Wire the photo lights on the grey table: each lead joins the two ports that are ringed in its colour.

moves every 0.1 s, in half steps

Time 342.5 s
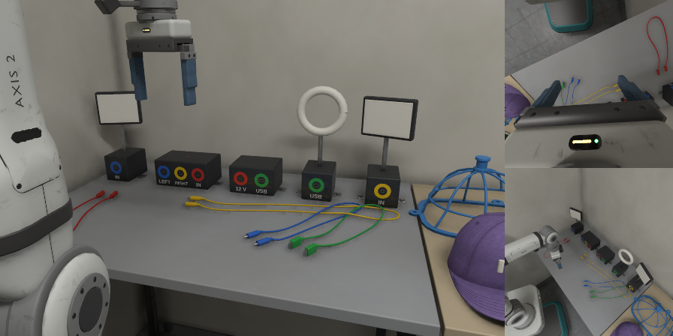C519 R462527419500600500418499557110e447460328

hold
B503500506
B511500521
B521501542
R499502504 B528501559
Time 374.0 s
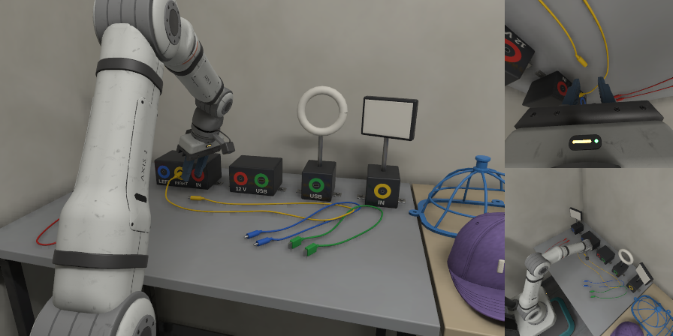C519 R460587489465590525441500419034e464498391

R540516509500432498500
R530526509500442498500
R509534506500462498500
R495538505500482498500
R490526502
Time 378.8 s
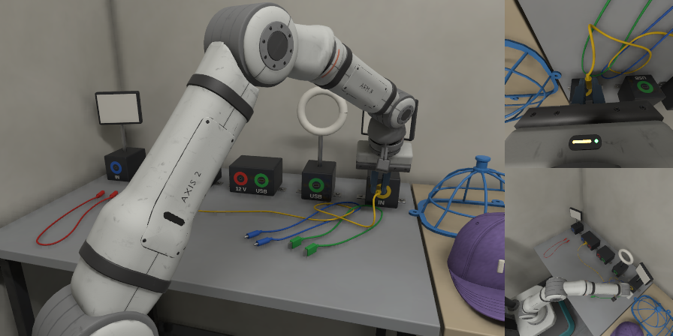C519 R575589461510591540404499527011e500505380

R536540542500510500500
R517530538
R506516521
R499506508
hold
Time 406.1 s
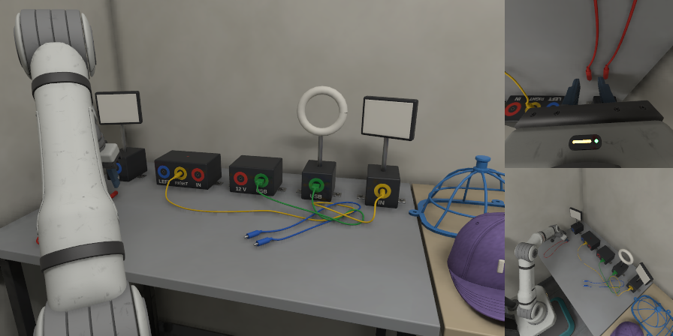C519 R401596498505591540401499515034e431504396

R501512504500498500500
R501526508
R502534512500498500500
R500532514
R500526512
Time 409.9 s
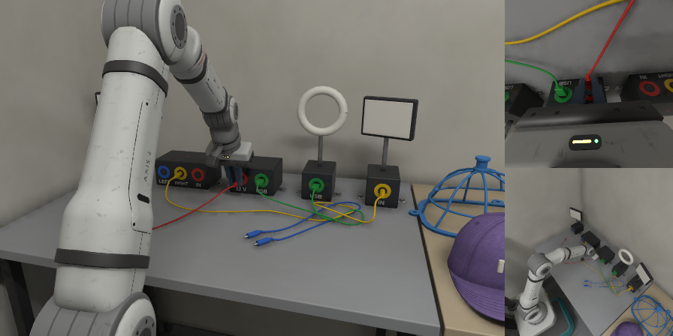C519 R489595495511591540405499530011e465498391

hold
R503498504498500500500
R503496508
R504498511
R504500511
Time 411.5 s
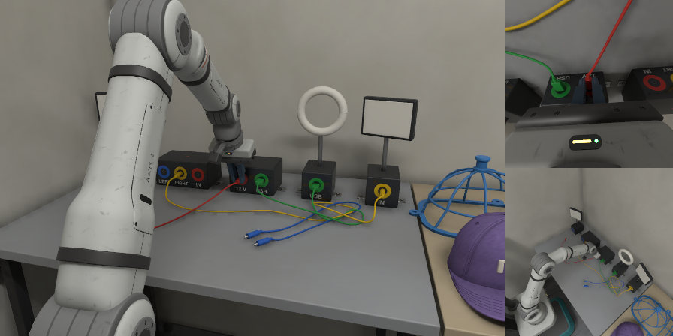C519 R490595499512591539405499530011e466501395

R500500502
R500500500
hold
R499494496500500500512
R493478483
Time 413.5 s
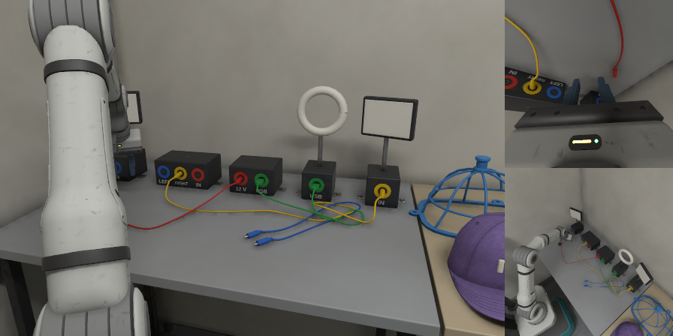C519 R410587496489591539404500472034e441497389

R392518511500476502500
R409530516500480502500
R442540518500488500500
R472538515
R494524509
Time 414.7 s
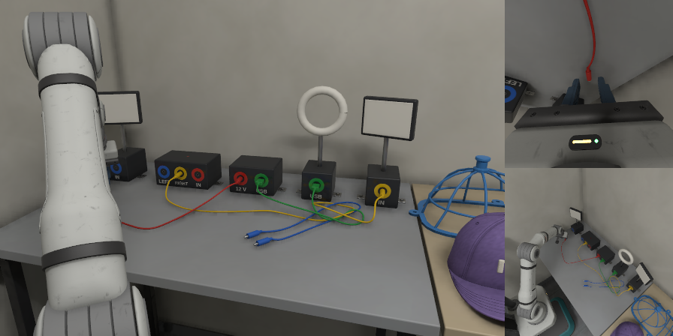C519 R393596500484591538408500460034e432505398

R496528511498500502500
R494532513
R496530513
R496524511
R497516507500500500466
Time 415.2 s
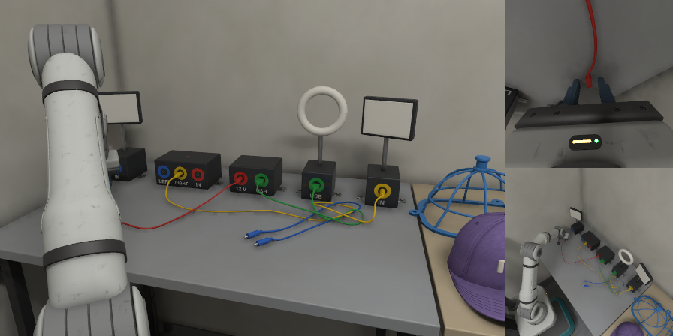C519 R392603503483591537408499460034e431509403

R498508502
hold
hold
hold
hold
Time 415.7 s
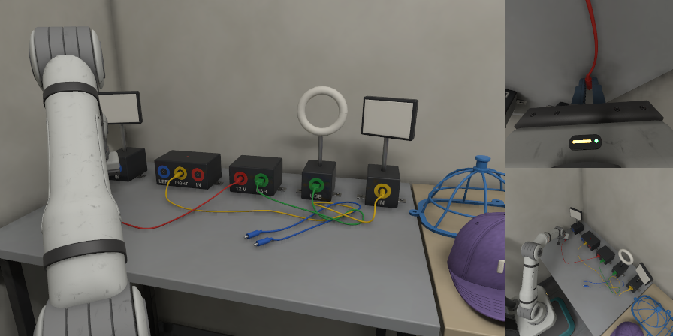C519 R392604503483591537408499460011e431509404

hold
hold
R500484500
R500456500
R514430498502504500500
R535420494502510500500
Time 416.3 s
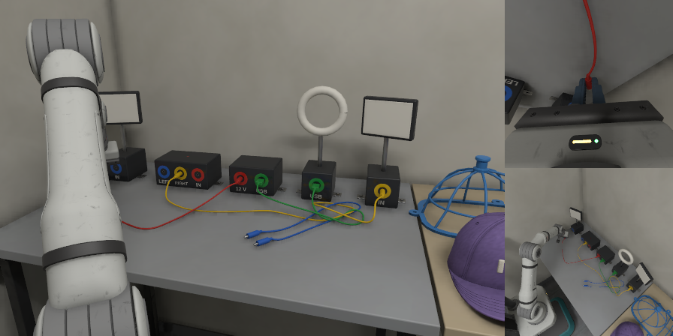C519 R394595503484591538407499462011e432507401

R567434490500520500500
R597460487498532500500
R619484483498540500500
R625494482500542498500
R626496480500542498500
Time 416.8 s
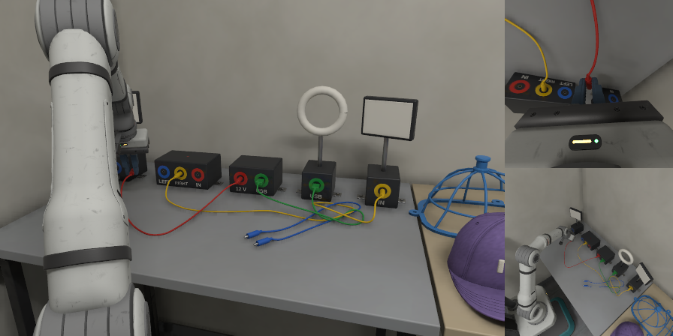C519 R421587499495591541400499492011e441499392

R625496482500542498500
R625498482500542500500
R624500486500540500500
R612510503500534498500
R588528527500524498500
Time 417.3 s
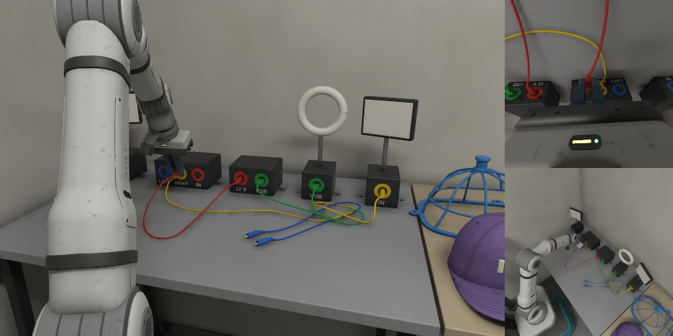C519 R452588497509591540403499525011e450496388

R556540543500514498500
R530538545500506500500
R514524532
R503512516
hold
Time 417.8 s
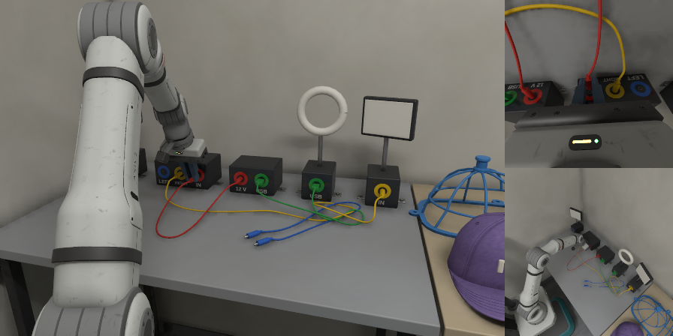C519 R458595505511591539405499530011e453501398

hold
hold
R502498502500502498500
R503496506
R504498510
R504500511
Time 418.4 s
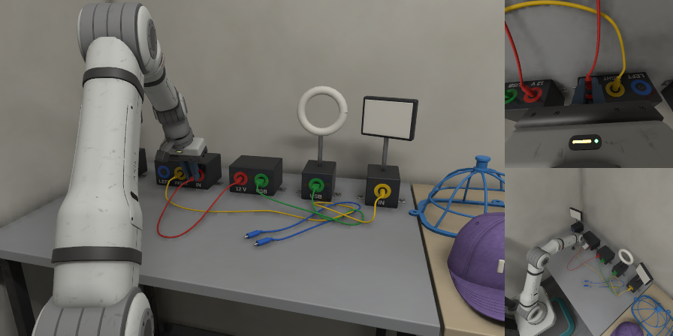C519 R458594506512591539405500530011e453502398

R504500511
R504500513
R505500515502500500500
R505500519504500499500
R506500521506500499500
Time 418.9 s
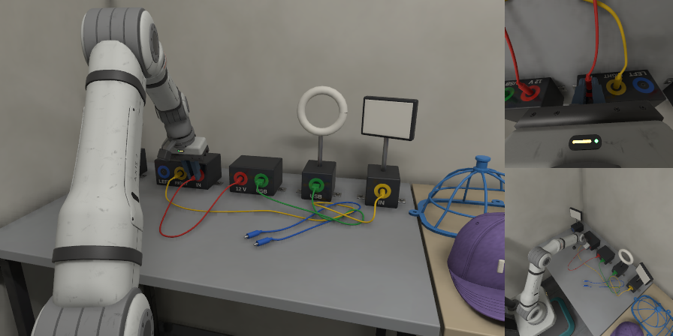C519 R459595508512592538405500531011e453504401

R506500523508500499500
hold
R505500515
hold
hold
R503500508504500499500
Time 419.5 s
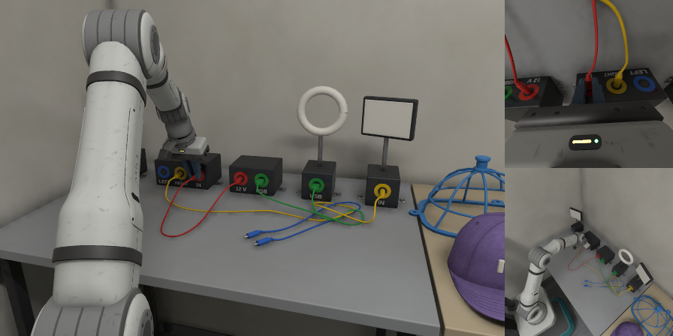C519 R459595509512591539405499531011e453504401

R500498502500500500511
R500498500
hold
hold
hold
hold
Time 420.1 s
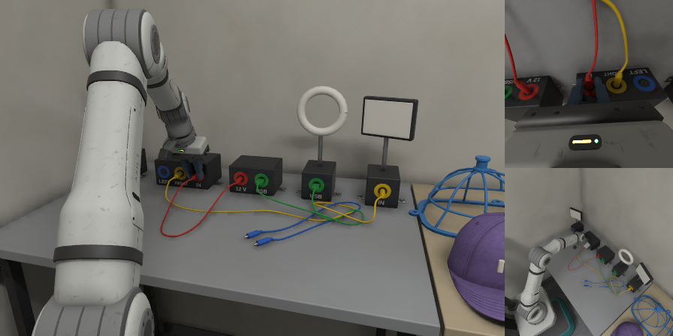C519 R459594509512591539405499531022e453504401

R499496496500500500512
R495480483
R492460467500498500500
R499446449500486500500
R508452442500472500500
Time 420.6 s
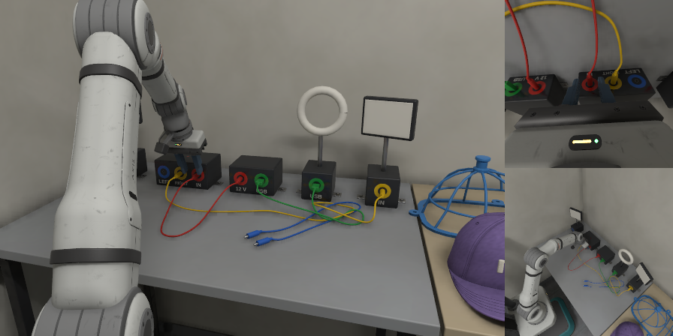C519 R458588503511591540404500527034e453499394

R521470446500462500500
R529490454500456500500
R532500462500454500500
R532502464500454500500
R532502464500452498500
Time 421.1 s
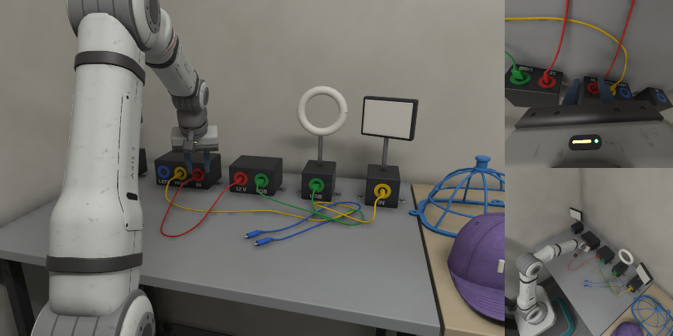C519 R465584491495591542401500490034e458493382

R532504464500452498500
R534502462500448500500
R537502457498446500500
R543502454498440500500
R544504452500436498500
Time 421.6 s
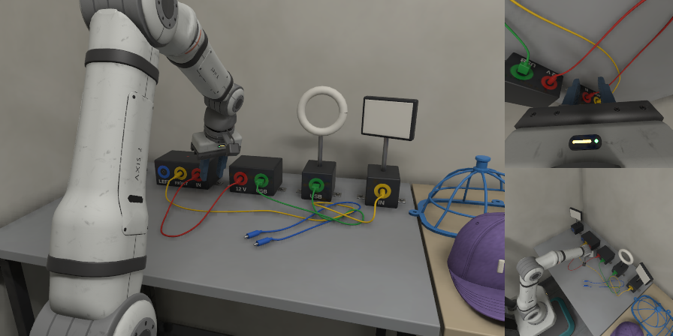C519 R474585480477591535416500445034e464492379

R546504447500434500500
R547504445500432500500
R548504447500430500500
R548504447500430498500
R547504445500430498500
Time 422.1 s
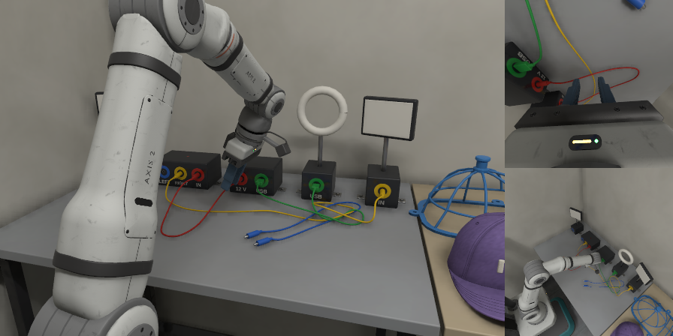C519 R486586467462591516462501407034e472494381

R549504445500430500500
R550506447498432500500
R548504447500432500500
R547504445500430498500
R545506445500432498500
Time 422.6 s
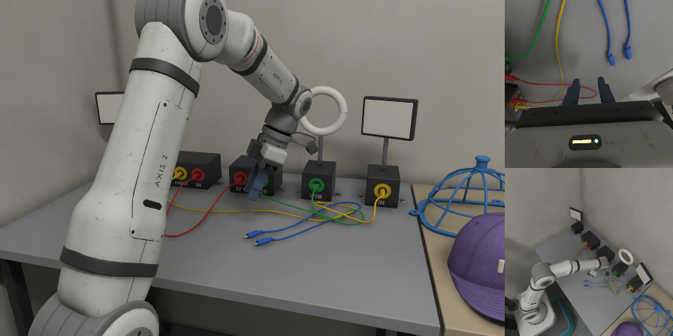C519 R499587452460591492523501403034e479497384

R536518451500440500500
R523532455500452500500
R505540469498472500500
R493538481500488498500
R493524493
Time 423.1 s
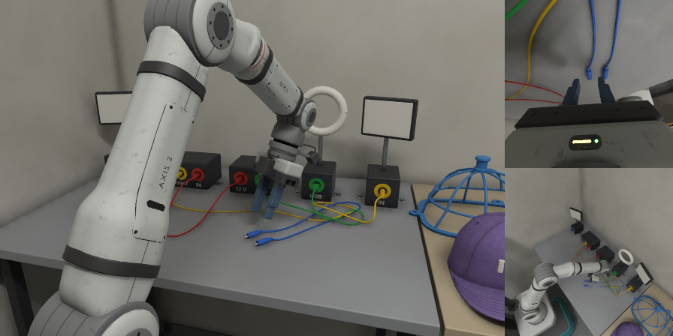C519 R503595443466591478555501417034e481498385

R497508496500500500500
R500500500
hold
hold
hold
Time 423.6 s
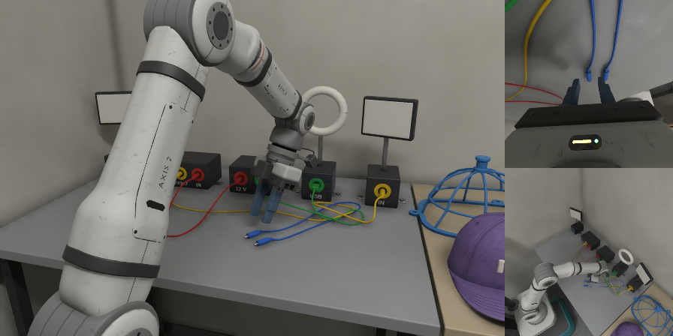C519 R503596442466591478555501417034e481498385

R493512497500498500500
R488524492500496500500
R484532489
R486530490500498498500
R488528492
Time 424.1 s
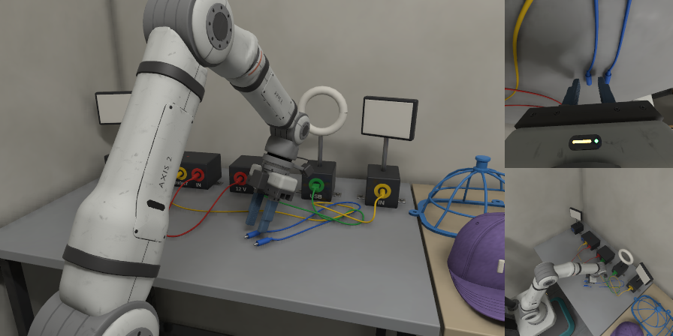C519 R500602441467591477557501418034e480499386

R491522494500500500466
R495512495
hold
hold
hold
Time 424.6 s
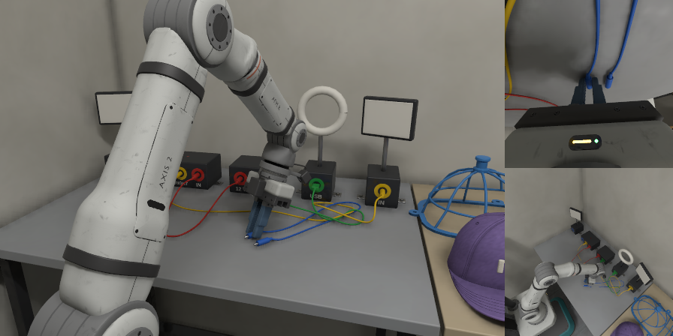C519 R499604440467591477557501418012e480499387

hold
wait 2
R500496500
R500474500
R498446502500502500500
R488426510500512500500
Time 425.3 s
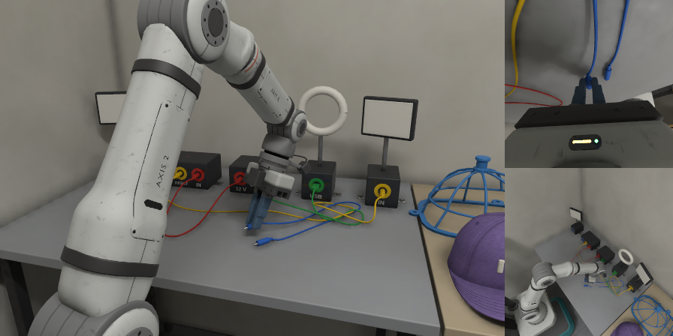C519 R499597440466592478556501417011e479497384

R473422521500524500500
R454446539500544500500
R440474551500560500500
R433494558500568502500
R431496559500568502500
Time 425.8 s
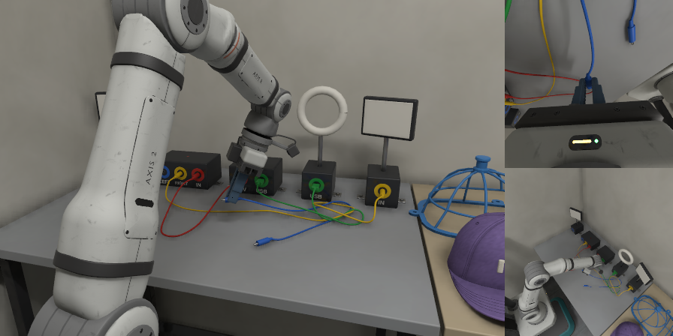C519 R485588452460591495513500401011e473494380

R431498559502570500500
R430498561502570500500
R431498559500570500500
R431498561500570502500
R431496561502570500500
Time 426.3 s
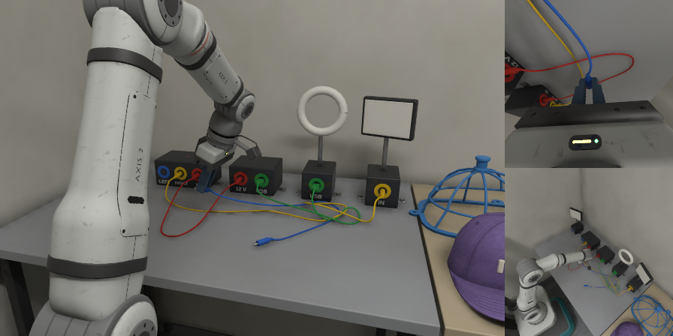C519 R467587468464591520453500412011e465491377

R433496558502568500500
R434498554500566500500
R438498552500562502500
R444496549502556502500
R449496546502552500500
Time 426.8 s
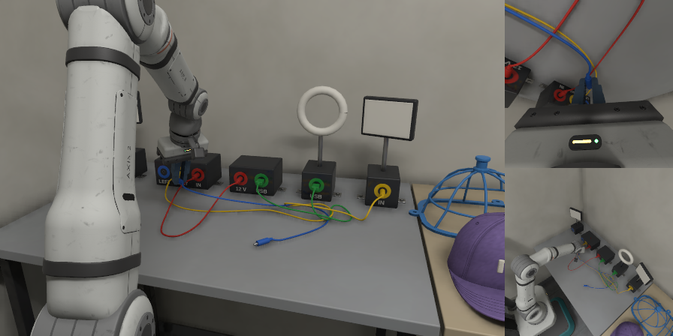C519 R452587481479591536414500450011e457491378

R453498543500550500500
R454498539500548500500
R456498538500546502500
R458498536500544502500
R458498538500544502500
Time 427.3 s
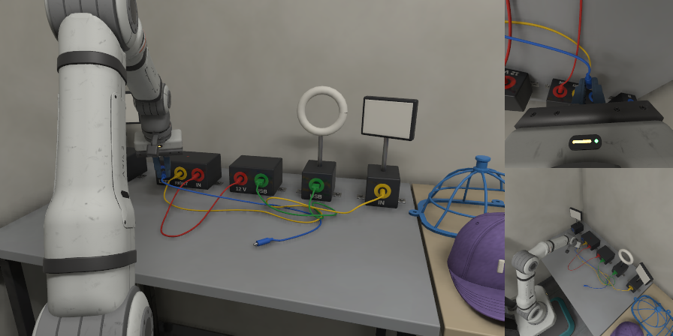C519 R440586491495591541401500488011e451493383

R456500538500544500500
R453500543500548500500
R456506550500548500500
R470522562500540500500
R488538569500528502500
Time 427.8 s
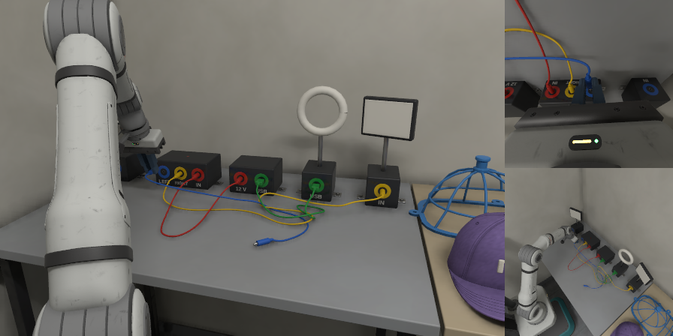C519 R430589505511591539403500526011e442500395

R503540560502514502500
R508530543
R506514521
R503506508500500500500
hold
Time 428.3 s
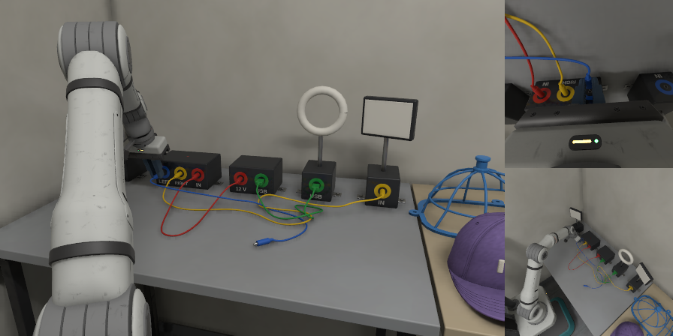C519 R432595513512591539405499530011e441508405

hold
R501500504498502500500
R502498510
R502498512
R504500511
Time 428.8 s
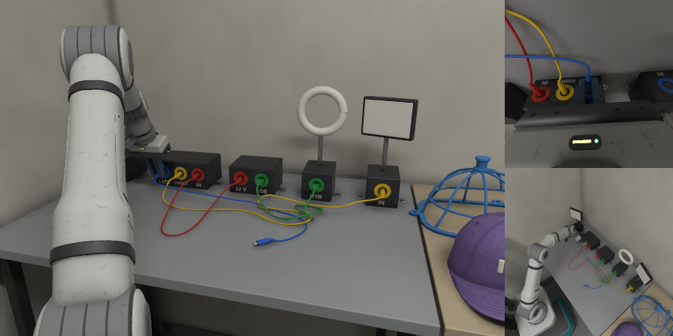C519 R432594514512592538405500531011e441509406

R504498513
R505500515
R503500516
R503500518504500499500
R505500519506500499500
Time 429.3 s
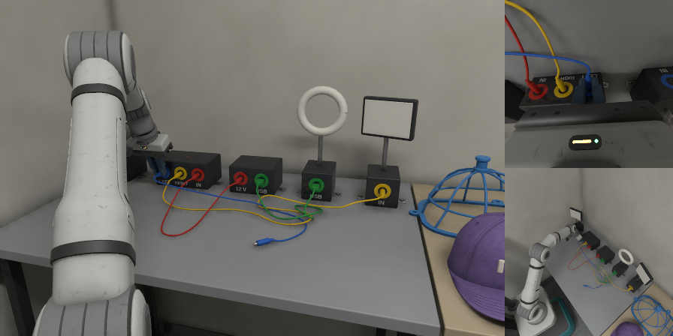C519 R433594517512592538405500531011e441511408

R505500519508500499500
hold
hold
R501498508504500499500
R500498502500500500511
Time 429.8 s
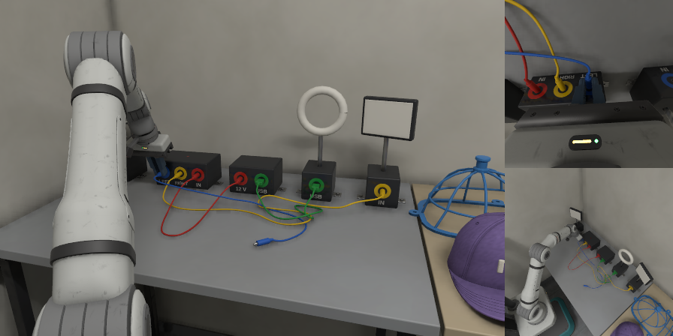C519 R433595517512591539405500531011e441511408

R500498500
hold
hold
R497496496500500500512
R495480483
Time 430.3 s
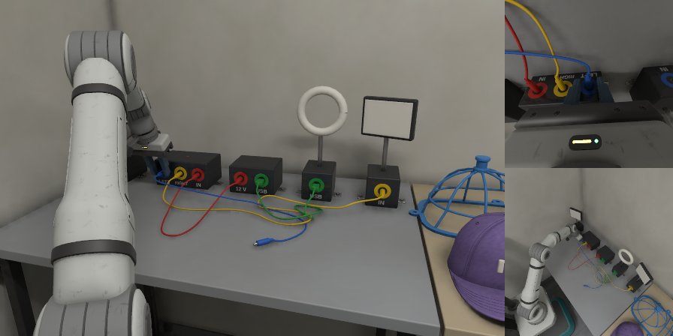C519 R433594517512592538405500531034e441511408

R494460467500498500500
R504448444502486500500
R523450433500474500500
R543468432500462500500
R552490440500454500500
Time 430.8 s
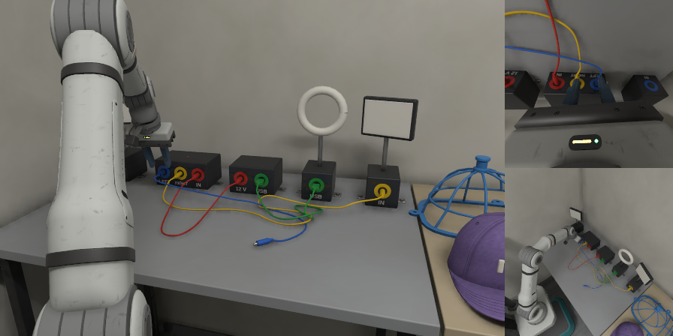C519 R438584502504591541401500510034e446499394

R556502448500452500500
R556502450500454500500
R554502452500456500500
R553502452500458500500
R553504452498456498500
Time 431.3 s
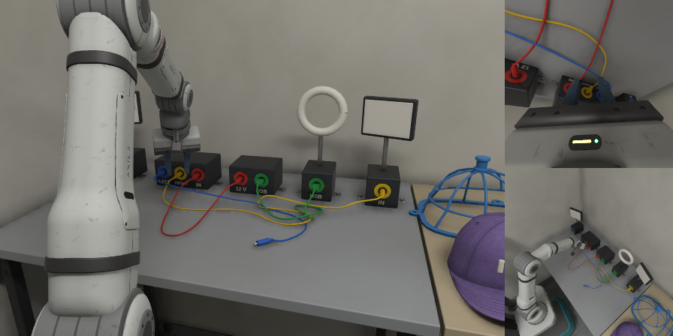C519 R452584489487591540404500471034e455493382

R554502450500454498500
R558502447500452500500
R561502443500448500500
R567504440500444498500
R572504435500440498500
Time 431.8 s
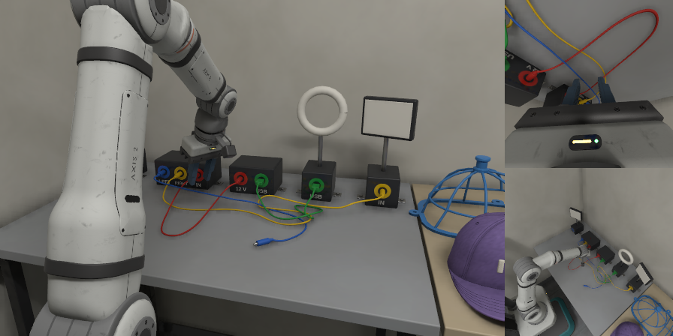C519 R468585475472591531427501432034e462491377

R579504429500436500500
R582504425500432500500
R584504424500430498500
R584504422498430498500
R584506424498430498500
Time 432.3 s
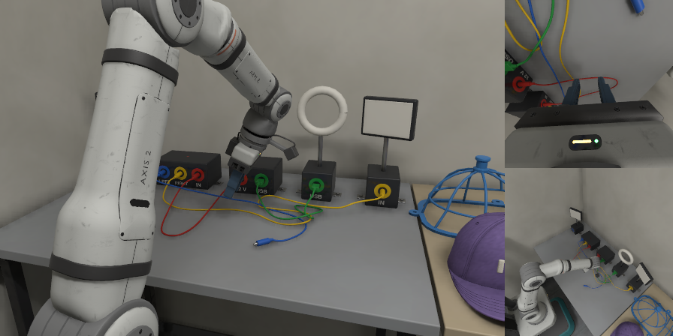C519 R489586455460591510479501402034e472492376

R586506424498430498500
R586504424500430498500
R582508425500432498500
R565520434500442498500
R543532446498454498500
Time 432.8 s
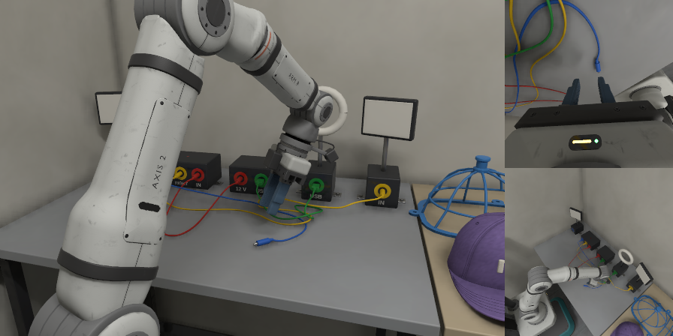C519 R508589437461591488534502406034e480495377

R518540464498472498500
R499540480
R492526491
hold
hold
hold
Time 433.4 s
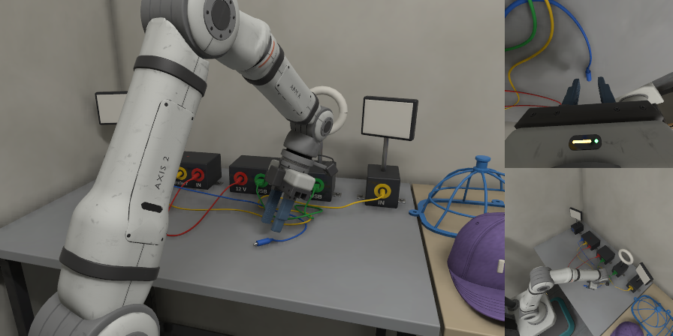C519 R508596433463591484542501409034e482496378

R494512499500498500500
R489524496500496500500
R487532494500496500500
R487530494500496500500
R487526496
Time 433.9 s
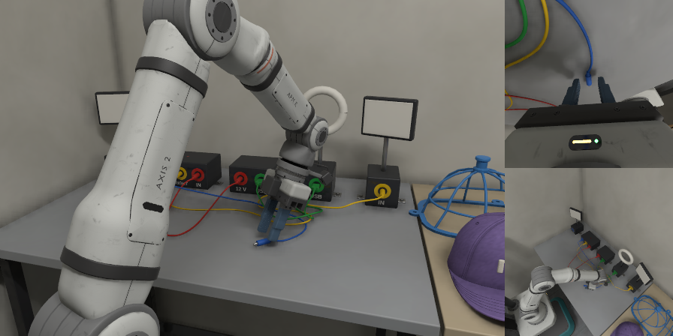C519 R506602432463591483544501410034e482496380

R491522495500500500466
R495514497
hold
hold
hold
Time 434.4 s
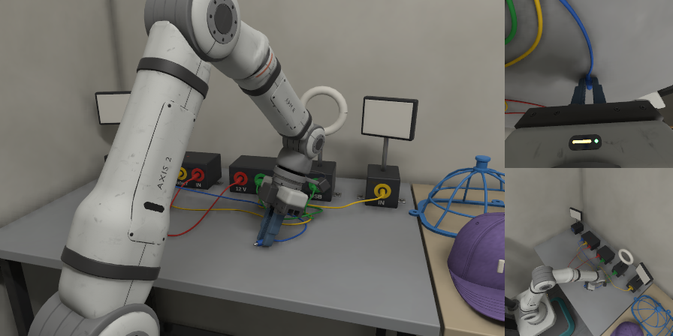C519 R505604431463591482544501410012e482497381

hold
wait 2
R500496500
R500474500
R496446501
R486426511500508500500
